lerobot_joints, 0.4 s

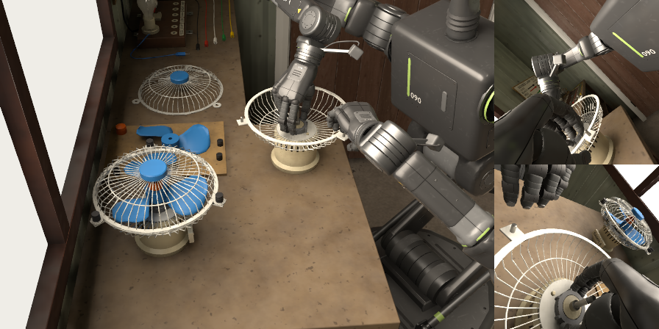R joints 125 55 -95 140 77 -71 65, 388 -123 930, 0 0 -100, 90 43 0, 43, tips 15 17 125, 22 75 126, 7 74 126, -10 43 56, -22 42 51. L joints 76 44 -47 115 129 -68 -48, 365 39 987, -9 -50 -86, 35 79 -50, 25, tips 15 -27 125, 21 -67 125, 5 -66 126, -12 -68 121, -27 -69 109. Torso joints 172. Base. Camera 997 760 1698, -37 -67 -64, -87 48 -1
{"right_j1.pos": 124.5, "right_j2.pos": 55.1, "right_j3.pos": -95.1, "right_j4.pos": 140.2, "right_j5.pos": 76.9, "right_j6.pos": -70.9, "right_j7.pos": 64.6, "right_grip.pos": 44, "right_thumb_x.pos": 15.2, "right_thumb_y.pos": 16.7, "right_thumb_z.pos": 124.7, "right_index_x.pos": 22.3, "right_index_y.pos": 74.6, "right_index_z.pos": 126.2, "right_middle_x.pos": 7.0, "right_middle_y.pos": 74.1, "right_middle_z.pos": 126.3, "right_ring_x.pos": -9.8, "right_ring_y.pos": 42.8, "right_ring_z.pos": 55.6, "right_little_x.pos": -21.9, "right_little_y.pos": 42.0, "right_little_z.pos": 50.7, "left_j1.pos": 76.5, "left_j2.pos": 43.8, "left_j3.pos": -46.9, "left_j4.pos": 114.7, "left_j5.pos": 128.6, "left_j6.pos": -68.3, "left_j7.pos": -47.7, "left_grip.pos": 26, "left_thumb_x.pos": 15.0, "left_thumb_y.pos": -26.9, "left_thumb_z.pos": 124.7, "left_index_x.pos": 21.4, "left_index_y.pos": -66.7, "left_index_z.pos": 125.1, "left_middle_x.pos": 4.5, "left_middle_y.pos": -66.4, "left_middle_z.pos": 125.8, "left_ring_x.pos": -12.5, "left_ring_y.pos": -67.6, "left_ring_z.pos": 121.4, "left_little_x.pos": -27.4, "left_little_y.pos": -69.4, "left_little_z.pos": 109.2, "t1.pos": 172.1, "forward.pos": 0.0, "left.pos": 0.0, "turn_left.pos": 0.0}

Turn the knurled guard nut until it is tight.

{"right_j1.pos": 124.7, "right_j2.pos": 55.0, "right_j3.pos": -95.0, "right_j4.pos": 140.2, "right_j5.pos": 77.4, "right_j6.pos": -71.0, "right_j7.pos": 64.5, "right_grip.pos": 52, "right_thumb_x.pos": 15.9, "right_thumb_y.pos": 11.2, "right_thumb_z.pos": 123.6, "right_index_x.pos": 22.1, "right_index_y.pos": 80.1, "right_index_z.pos": 125.1, "right_middle_x.pos": 7.1, "right_middle_y.pos": 79.9, "right_middle_z.pos": 125.2, "right_ring_x.pos": -10.1, "right_ring_y.pos": 42.8, "right_ring_z.pos": 55.6, "right_little_x.pos": -21.4, "right_little_y.pos": 41.8, "right_little_z.pos": 51.0, "left_j1.pos": 76.4, "left_j2.pos": 43.8, "left_j3.pos": -46.9, "left_j4.pos": 114.6, "left_j5.pos": 128.6, "left_j6.pos": -68.4, "left_j7.pos": -47.8, "left_grip.pos": 26, "left_thumb_x.pos": 14.9, "left_thumb_y.pos": -27.0, "left_thumb_z.pos": 124.7, "left_index_x.pos": 21.4, "left_index_y.pos": -66.9, "left_index_z.pos": 126.0, "left_middle_x.pos": 4.5, "left_middle_y.pos": -66.4, "left_middle_z.pos": 125.8, "left_ring_x.pos": -13.0, "left_ring_y.pos": -67.2, "left_ring_z.pos": 121.4, "left_little_x.pos": -27.7, "left_little_y.pos": -69.4, "left_little_z.pos": 109.0, "t1.pos": 172.0, "forward.pos": 0.0, "left.pos": 0.0, "turn_left.pos": 0.0}
